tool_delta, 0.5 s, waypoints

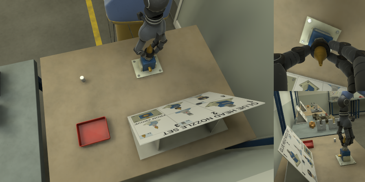R 70 622 450, 1 100 0, 83 0 56, 35, tips 0 -29 176, 15 28 177, -15 28 178. Camera 763, 2 92 38, 100 -2 0

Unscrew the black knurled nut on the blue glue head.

R498501500500500394485t500509497i500493498m500492498
